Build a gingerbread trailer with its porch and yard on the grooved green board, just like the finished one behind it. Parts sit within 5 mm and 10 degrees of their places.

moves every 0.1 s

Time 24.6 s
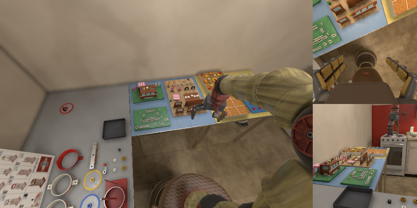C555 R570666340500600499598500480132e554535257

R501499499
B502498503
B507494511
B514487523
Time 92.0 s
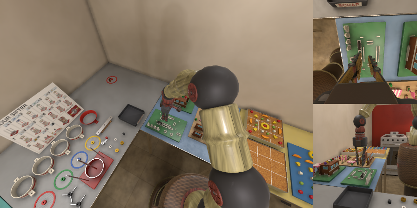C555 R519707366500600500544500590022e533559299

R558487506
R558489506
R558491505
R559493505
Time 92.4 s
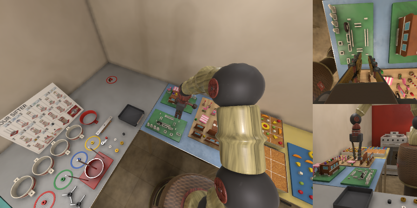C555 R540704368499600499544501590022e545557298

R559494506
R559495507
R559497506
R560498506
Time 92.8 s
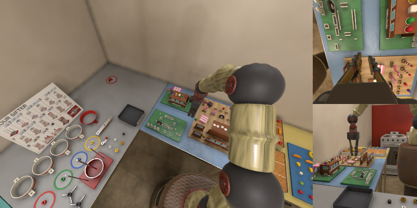C555 R563702371499600499544501590022e556557299

R560498506
R559499506
R559501505
R559502506
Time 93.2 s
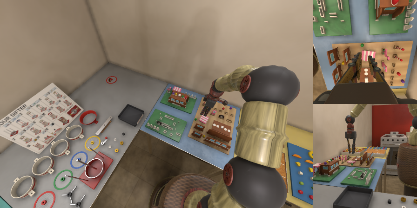C555 R587703374499600499544501590022e568560301

R559503506
R559505506
R559506506501500500500
R557509505
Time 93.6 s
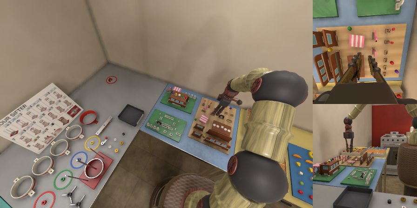C555 R614705377498600500544501590022e580567304

R554512506
R544517504
R533520503
R517517502
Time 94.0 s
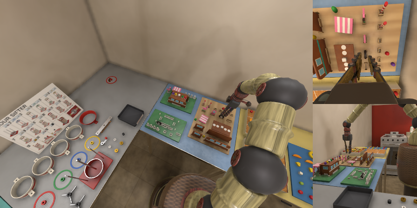C555 R629712379498600499544501590022e590576308

R505512500
R498505499
R497501499
hold
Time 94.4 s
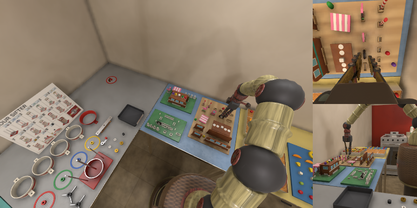C555 R631716380499600500544501590022e592579309

hold
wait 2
R498498499
hold
R498498500
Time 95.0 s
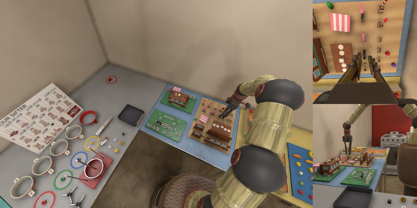C555 R631716380499600500544501590022e592579309

hold
hold
hold
R498506498
R498514498
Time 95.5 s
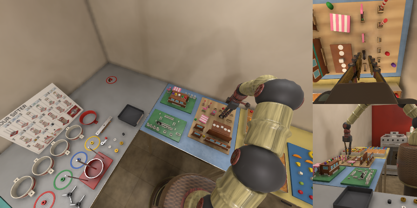C555 R631717380499600500544500590022e592579309

R498519499
R499517500
R499510499
hold
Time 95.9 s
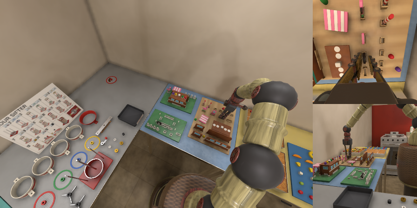C555 R630724379499600500544501590022e593584311

hold
R499497499500500500486
hold
hold
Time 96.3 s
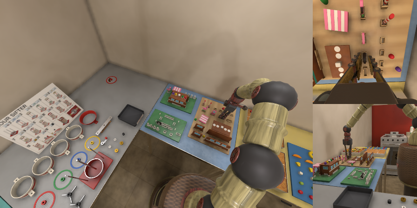C555 R630724380499600500544501590022e593584312

hold
hold
hold
hold
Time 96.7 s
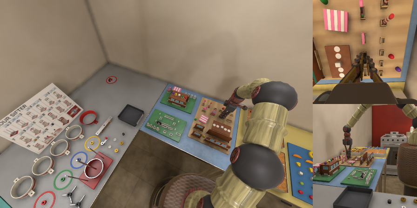C555 R630724380499600500544501590008e593584312

hold
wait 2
R499490499
R497481499
R488471497
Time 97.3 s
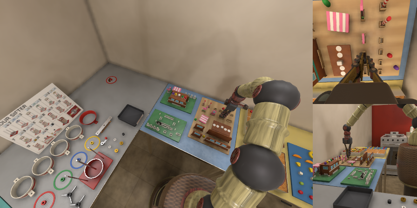C555 R630721380499600500544501590008e592581310

R475468494
R460470492
R450476491
R445482490
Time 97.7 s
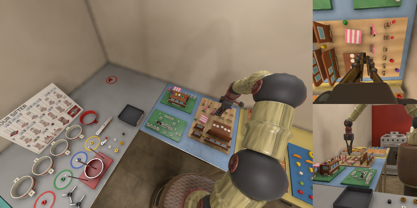C555 R613709377499600500544500590008e583570306

R444485491
R443488490
R443489490
R443490489
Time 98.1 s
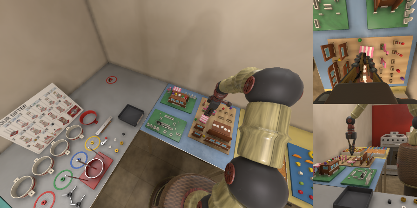C555 R591704373500600500544500590008e571562301

R443491489
R443493489
R443494490
R443495490
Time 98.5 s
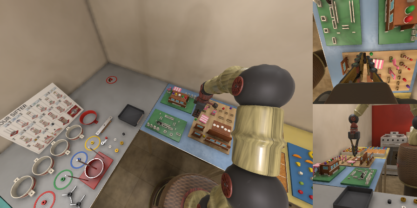C555 R567702369500600500544500590008e559557297

R443496489
R443497489
R443498489
R443500490
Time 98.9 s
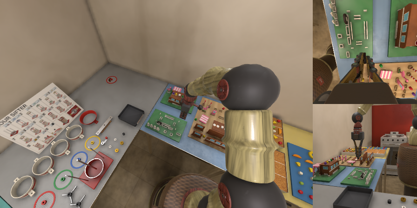C555 R544701364500600500544500590008e548554294

R444503489
R444506490
R446509490
R455515491
